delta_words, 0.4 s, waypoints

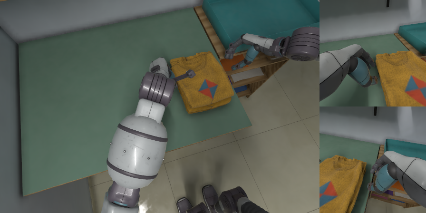R 316 645 473, -41 91 -12, -23 3 97, 38, tips 21 29 153, 30 87 155, 6 88 155. L 57 645 382, 40 90 16, 43 -3 -90, 38, tips 21 -28 153, 30 -87 154, 6 -87 154. Base. Camera 721, 2 93 38, 100 -2 0

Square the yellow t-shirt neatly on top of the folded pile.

R right 3 up 21 near 17 close 9t501503500i500495500m500497500 L right 9 up 22 near 16 close 10t500495500i500505500m500505500 B499499500
